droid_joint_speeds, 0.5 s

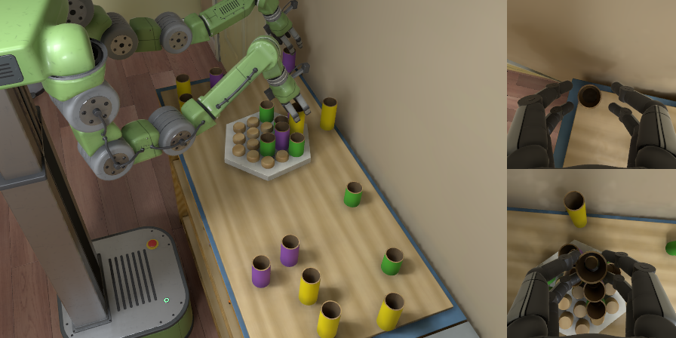R joints -18 4 64 49 137 112 -117, 638 -41 159, 43 3 -90, 11 -99 2, 29, tips 19 -22 146, 18 23 146, -18 23 146, -18 -22 146. L joints 11 38 26 41 152 91 -116, 763 331 123, 46 10 -88, 21 -98 0, 56, tips 18 36 146, 18 -36 147, -18 -36 147, -18 36 146. Torso joints 672. Base. Camera 146 -1099 1165, 22 64 -74, 95 -32 0

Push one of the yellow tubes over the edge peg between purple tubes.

[0.00, -0.03, -0.14, 0.03, 0.10, -0.20, 0.11, 0.89, 0.000, 0.000, 0.000, 0.000, 0.000, 0.000, 0.000, 0.000, 0.000, 0.000, 0.000, 0.000, 0.00, 0.01, -0.01, -0.01, 0.00, -0.01, 0.00, 0.55, 0.000, 0.000, 0.000, 0.000, 0.000, 0.000, 0.000, 0.000, 0.000, 0.000, 0.000, 0.000, 0.000, 0.000, 0.000, 0.000]
